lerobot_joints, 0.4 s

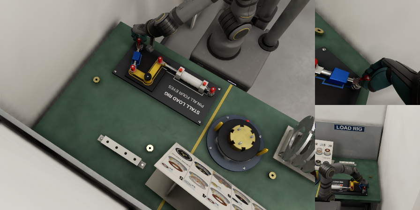R joints 36 -4 -5 133 -52 39 92, 276 -292 71, 1 -1 -100, -9 -100 1, 7, tips 14 29 105, 18 50 106, 3 49 105. Torso joints 522. Base. Camera 790 63 1066, -30 -14 -94, -53 85 4
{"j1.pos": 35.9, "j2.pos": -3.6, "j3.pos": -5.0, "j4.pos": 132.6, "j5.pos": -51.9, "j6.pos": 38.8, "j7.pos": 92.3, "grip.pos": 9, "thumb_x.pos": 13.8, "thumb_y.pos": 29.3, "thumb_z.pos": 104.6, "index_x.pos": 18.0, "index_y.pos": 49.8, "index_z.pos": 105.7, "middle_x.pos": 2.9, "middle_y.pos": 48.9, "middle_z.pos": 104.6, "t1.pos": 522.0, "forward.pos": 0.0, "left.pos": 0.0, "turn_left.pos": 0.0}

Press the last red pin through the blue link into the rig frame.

{"j1.pos": 35.9, "j2.pos": -2.9, "j3.pos": -4.9, "j4.pos": 133.0, "j5.pos": -52.8, "j6.pos": 38.1, "j7.pos": 93.7, "grip.pos": 0, "thumb_x.pos": 14.9, "thumb_y.pos": 45.3, "thumb_z.pos": 98.6, "index_x.pos": 17.3, "index_y.pos": 37.2, "index_z.pos": 100.8, "middle_x.pos": 3.6, "middle_y.pos": 42.3, "middle_z.pos": 101.3, "t1.pos": 521.8, "forward.pos": 0.0, "left.pos": 0.0, "turn_left.pos": 0.0}
